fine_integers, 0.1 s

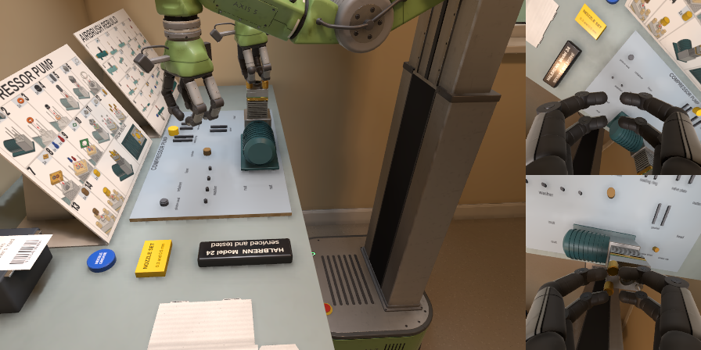R 365 -7 1001, -12 -3 -99, 21 -98 0, 13, tips 18 -15 130, 18 14 131, -18 15 131, -18 -15 131. L 490 239 1007, 0 0 -100, 65 -76 0, 15, tips 19 15 131, 18 -16 131, -18 -15 130, -18 15 130. Base. Camera 389 846 1278, -4 -83 -55, -100 5 0
36462,-731,100106,31041,3296,-1861,1338,1830,-1492,13037,1842,1447,13078,-1842,1462,13078,-1842,-1458,13077,49048,23850,100665,-29476,-10846,-5,1488,1860,1538,13084,1842,-1550,13080,-1842,-1528,13045,-1842,1485,13034,0,0,0

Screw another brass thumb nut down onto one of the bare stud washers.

36914,-1532,99907,28952,10865,-1731,1324,1830,-1507,13063,1842,1435,13084,-1842,1435,13089,-1842,-1417,13077,49048,23870,100648,-29478,-10845,-4,1488,1859,1521,13072,1842,-1561,13096,-1842,-1453,13043,-1842,1509,13047,4,-3,0
